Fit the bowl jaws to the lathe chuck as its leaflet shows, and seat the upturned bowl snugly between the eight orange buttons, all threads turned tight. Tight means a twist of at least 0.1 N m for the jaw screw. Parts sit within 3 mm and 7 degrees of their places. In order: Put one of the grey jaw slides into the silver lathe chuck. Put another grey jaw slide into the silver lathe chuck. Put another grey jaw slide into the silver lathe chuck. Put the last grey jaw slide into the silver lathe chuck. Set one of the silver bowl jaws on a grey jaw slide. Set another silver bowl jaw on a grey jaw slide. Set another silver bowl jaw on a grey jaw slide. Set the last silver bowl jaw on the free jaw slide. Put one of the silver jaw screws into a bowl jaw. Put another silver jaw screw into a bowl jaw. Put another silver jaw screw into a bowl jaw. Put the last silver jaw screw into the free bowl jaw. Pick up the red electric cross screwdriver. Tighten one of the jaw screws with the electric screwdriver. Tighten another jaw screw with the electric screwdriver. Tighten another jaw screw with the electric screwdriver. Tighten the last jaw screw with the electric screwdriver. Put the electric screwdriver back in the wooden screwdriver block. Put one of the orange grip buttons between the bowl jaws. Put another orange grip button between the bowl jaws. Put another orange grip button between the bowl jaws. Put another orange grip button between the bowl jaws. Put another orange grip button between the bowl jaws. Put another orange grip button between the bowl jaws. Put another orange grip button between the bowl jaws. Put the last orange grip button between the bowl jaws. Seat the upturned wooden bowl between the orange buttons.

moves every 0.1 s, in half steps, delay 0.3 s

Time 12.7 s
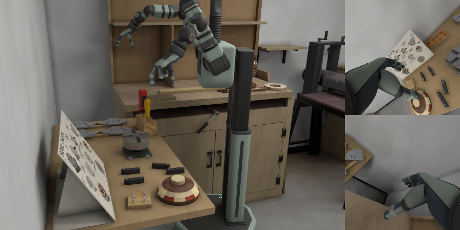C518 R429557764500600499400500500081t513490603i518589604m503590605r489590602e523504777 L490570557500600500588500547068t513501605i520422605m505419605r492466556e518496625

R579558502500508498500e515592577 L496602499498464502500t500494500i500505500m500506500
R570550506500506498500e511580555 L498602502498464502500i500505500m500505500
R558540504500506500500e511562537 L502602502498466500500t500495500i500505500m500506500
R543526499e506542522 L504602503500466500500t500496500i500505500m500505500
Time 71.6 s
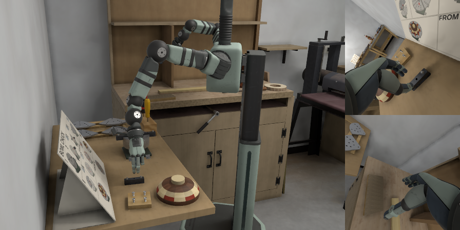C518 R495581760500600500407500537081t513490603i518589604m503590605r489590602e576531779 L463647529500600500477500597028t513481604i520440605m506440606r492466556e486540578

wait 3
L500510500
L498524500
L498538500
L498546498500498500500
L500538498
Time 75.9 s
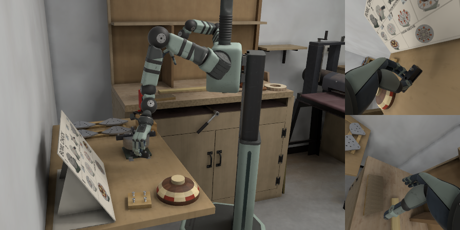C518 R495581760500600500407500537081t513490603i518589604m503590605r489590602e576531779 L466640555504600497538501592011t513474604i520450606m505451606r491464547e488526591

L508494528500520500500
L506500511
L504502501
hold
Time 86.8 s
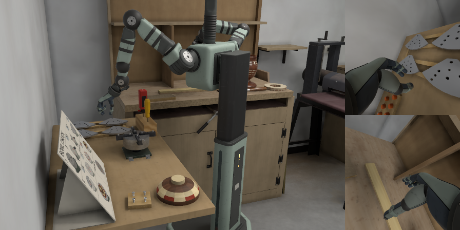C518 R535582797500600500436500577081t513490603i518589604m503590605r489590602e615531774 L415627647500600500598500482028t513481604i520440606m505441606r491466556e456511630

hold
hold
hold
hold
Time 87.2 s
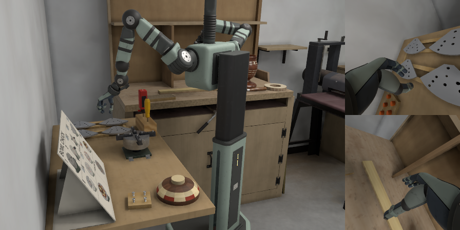C518 R538581797500600500437500578081t513490603i518589604m503590605r489590602e617531773 L414627650500600500598500480028t513481604i520440606m505441606r491466556e454511635

hold
hold
L501504506500506500500
L500510520500514502500
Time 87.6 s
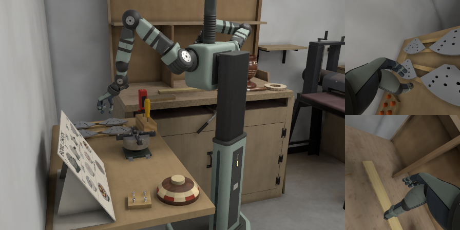C518 R537582797500600500437500578081t513490603i518589604m503590605r489590602e617531773 L414627650500600500598500480028t513481604i520440606m505441606r491466556e454511635

L498518538502526502500
L497526555502538502500
L497532573502550502500
L501538586504558503500
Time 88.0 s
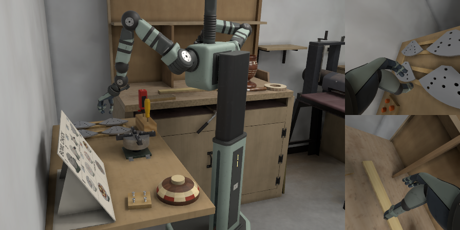C518 R537581797500600500437500578081t513490603i518589604m503590605r489590602e617531773 L414628654499600500596501472028t513481604i520440606m505441606r491466556e453512635

L504542591505560503500
L504542589505560503500
L507540583505560503500
L511540578505556503500
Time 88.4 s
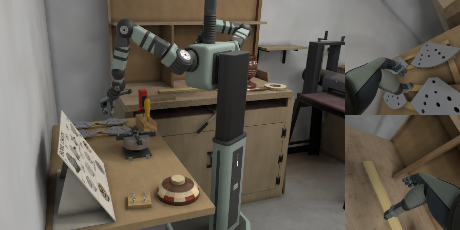C518 R537581797500600500437500578081t513490603i518589604m503590605r489590602e617531773 L413636671498600502578503437028t513481604i520440606m505441606r491466556e447521637

L509540565505546503500
L507536546504534501500
L507528528502520500500
L506522511502510500500
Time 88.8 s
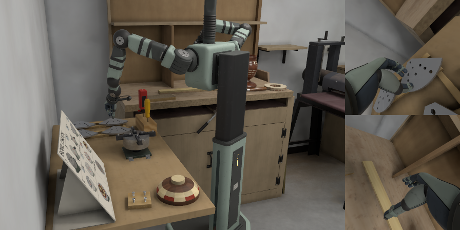C518 R537582797500600500437500578081t513490603i518589604m503590605r489590602e617531773 L414646690497600507544507410028t513481604i520440606m505441606r491466556e441534644

L504516503
L500510498
L500502498500500500500
L500500498
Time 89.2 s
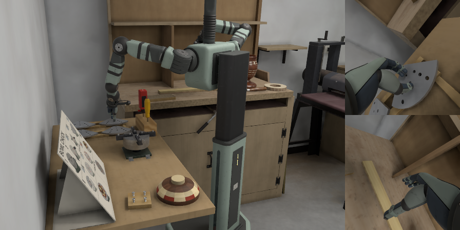C518 R537582797500600500437500578081t513490603i518589604m503590605r489590602e617531773 L415653695498600508530509405028t513481604i520440606m505441606r491466556e439544649

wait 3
Lt500506501i501492500m500496500r500500501
Lt499521501i500475498m500483500r500501511
Lt500539494i499461491m500467496r498480535
Lt500543486i497463487m499461490r497447540
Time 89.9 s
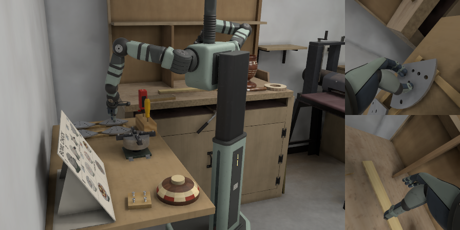C518 R537582797500600500437500578081t513490603i518589604m503590605r489590602e617531773 L415653695498600508530509405028t513481604i520440606m505441606r491466556e439544649

Lt500532485i498472486m498467487r497424519
Lt500517488r500440498
Lm499489493r501469489
Lt501503496i500498498r501490494
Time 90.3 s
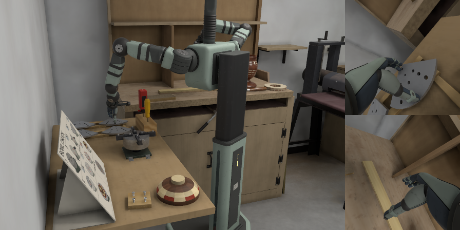C518 R537582797500600500437500578081t513490603i518589604m503590605r489590602e617531773 L415653695498600508530508405081t512514601i519405599m505411603r490450590e439544649

hold
L502504500
L500512500
L500522500
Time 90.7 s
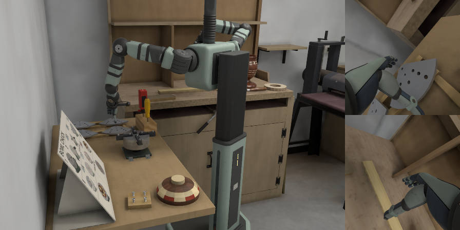C518 R537581797500600500437500578081t513490603i518589604m503590605r489590602e617531773 L415653695498600508530509405081t513531589i518390590m503390591r489390588e439544649

L502526500
L502522500
L500514498
L500506498
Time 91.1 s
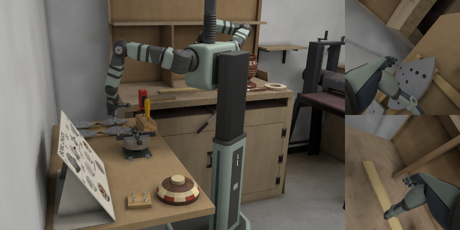C518 R537581797500600500437500578081t513490603i518589604m503590605r489590602e617531773 L415656696498600508530509405081t513531589i518390590m503389591r489389588e439547650

Lt499500500
hold
Li500502502m500502502r500502502
Li500505504m500506504r500506504
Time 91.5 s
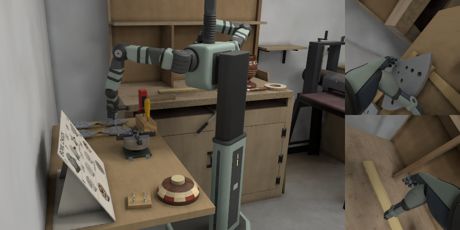C518 R537581797500600500437500578081t513490603i518589604m503590605r489590602e617531773 L415660696498600508530509405081t513531588i518390590m503389591r489389588e438550651

Li500509507m500509507r500509507
Li500510508m500511508r500511508
Li500511508m500511508r500511508
Lt500499501i500502500m500502501r500505503
Lt500494505i500503500m500499498
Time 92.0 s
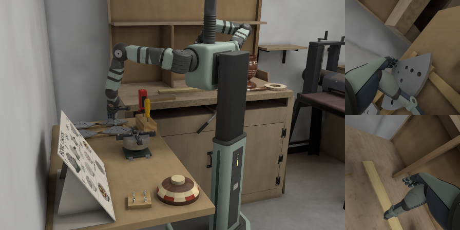C518 R537582797500600500437500578081t513490603i518589604m503590605r489590602e617531773 L415660696498600508530509405081t513531589i518394593m503394595r489394592e438550651

Li500503500m500500497r500501500
Lt500492506i500506503m500503500
Lt499497502i500504502m500503501r500501500
Lt500496503i500504503
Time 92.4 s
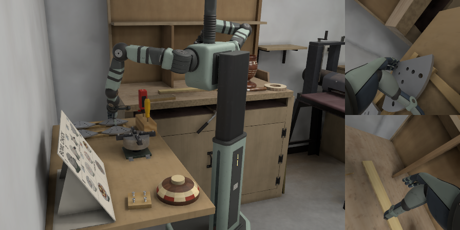C518 R537582797500600500437500578081t513490603i518589604m503590605r489590602e617531773 L415659696497600509530509405081t513530590i518398596m503399599r489402598e438550651

Lt500495503i500505503
L501504496t500494504m500503501
Lt500493504i499507503m500504502r501500500
Lt500492505i499508504
Lt499492504i499510504m500506502
Lt499492504i500512505m500508503r500502501
Lt499491504i500513505
Lm500508503r500503501
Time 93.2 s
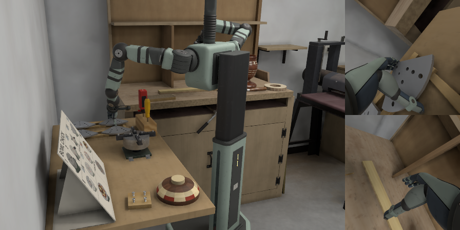C518 R537582797500600500437500578081t513490603i518589604m503590605r489590602e617531773 L415659696497600509530509405081t514522596i518400597m503400599r490402597e438550651

Lt498491504i500513506m500508503
hold
Lt498490504i500515506m500509503r500502501
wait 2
L501502494i499516505r500503501
L501500494
L501494494
L503488496
L502480498t498493503i500516506m500509502
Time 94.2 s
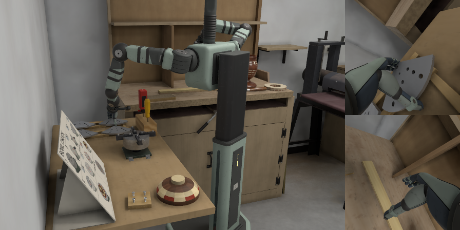C518 R537582797500600500437500578081t513490603i518589604m503590605r489590602e617531773 L415659696497600509530510405081t513519598i518401598m503401601r489405598e438550650

L500474498500498500500
L497474493500492500500
L492474488500486502500
L486476477500474500500r501502501
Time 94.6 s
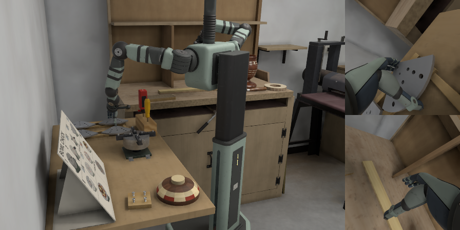C518 R537581797500600500437500578081t513490603i518589604m503590605r489590602e617531773 L415657696498600508530509405081t513519598i518401598m503402601r489405598e438548650

L481478465500464500500
L476478456500456500500
L476478450500448502500t499494502i499516505r501503502
L477480444500446502500
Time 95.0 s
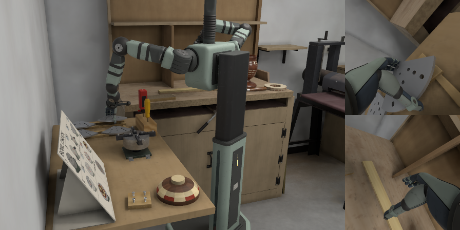C518 R537582797500600500437500578081t513490603i518589604m503590605r489590602e617531773 L413652693497600508542509410081t513520598i519401599m504402601r489405599e439542648

L481480441500446500500r501504502
L486480440500446500500r501506502
L489480436498446502500
L493480435498446502500
